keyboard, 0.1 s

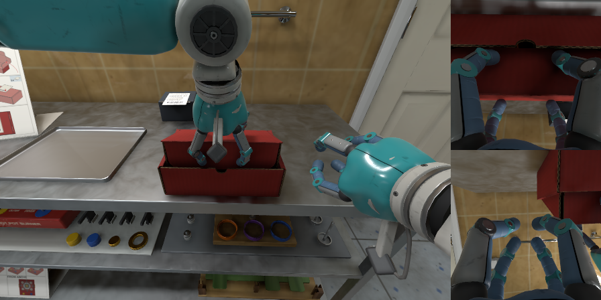R 158 168 228, -6 37 93, -70 -68 22, 24, tips 0 -19 123, 19 0 123, 0 19 123, -18 0 123. L -7 194 301, 2 93 37, -71 27 -65, 83, tips 0 48 123, 48 0 123, 0 -48 123, -50 0 123. Base. Head 1 34. Camera 1055, 0 56 83, 100 0 0

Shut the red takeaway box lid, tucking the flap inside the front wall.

L> r1 s9 k3 x5 middle 0 2 1
